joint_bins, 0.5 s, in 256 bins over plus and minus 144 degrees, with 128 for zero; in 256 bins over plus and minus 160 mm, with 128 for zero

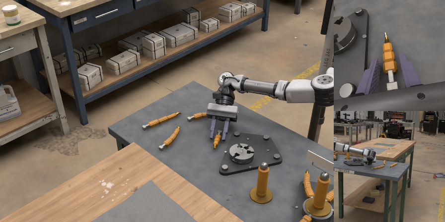R joints 12 83 99 88 149 100 -109, 729 -440 877, 82 11 -56, 14 -99 0, 34. Torso joints 634. Base. Camera 1889 -35 1875, -72 -38 -58, -43 90 -6

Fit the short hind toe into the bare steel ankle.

128 129 129 128 126 127 127 41 126 128 128 128
